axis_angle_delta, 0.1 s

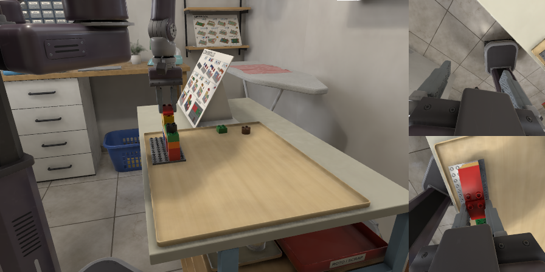R 296 -151 133, -1 0 -100, 70 -71 -1, 31. L 411 262 311, -1 0 -100, -27 -96 0, 94. Base. Camera -341 -677 362, 79 49 -37, 52 -85 -2

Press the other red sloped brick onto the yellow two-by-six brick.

right position: -0.2 0.0 0.0; gripper: 1.9
left position: -0.1 0.0 0.0
base: 0.0 0.0 0.0
